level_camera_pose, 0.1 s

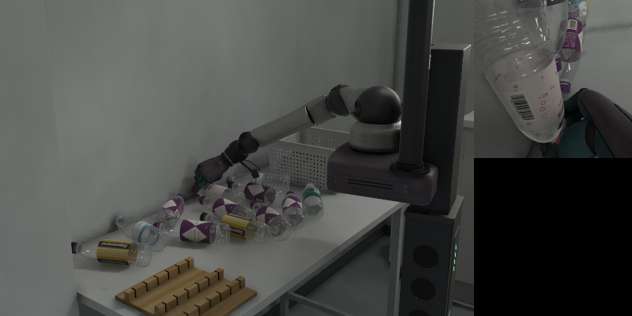R -142 666 1845, -53 73 43, -63 0 -78, 10, tips 15 29 124, 16 64 125, 6 44 65, -10 41 58, -21 41 53. Base. Camera 1453, -1 29 96, 100 2 0
R465666711447573543437500422010t500500500i500500500m500500500r500500500l500500500 B500500500

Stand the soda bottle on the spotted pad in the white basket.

R467659709450576541437500422000t500505499i500495499m500501499r500500499l500501499
